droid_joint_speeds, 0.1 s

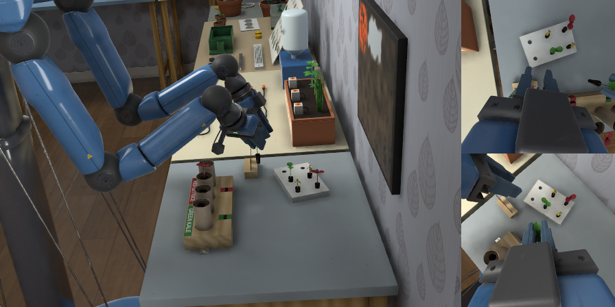R joints -18 11 108 20 -85 -36, 553 17 178, 40 48 -78, 83 -55 9, 15. L joints -6 11 108 4 -91 -7, 579 144 149, 45 -12 -88, -25 -97 0, 28. Torso joints 711. Base. Camera 561 -1430 880, -5 89 -45, 100 1 -9

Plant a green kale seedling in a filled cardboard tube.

[0.28, -0.53, 0.72, 0.20, -0.28, -0.30, 0.87, -0.22, 0.58, -1.00, -0.18, 0.32, 0.21, 0.71, 0.000, 0.000, 0.000, 0.00]
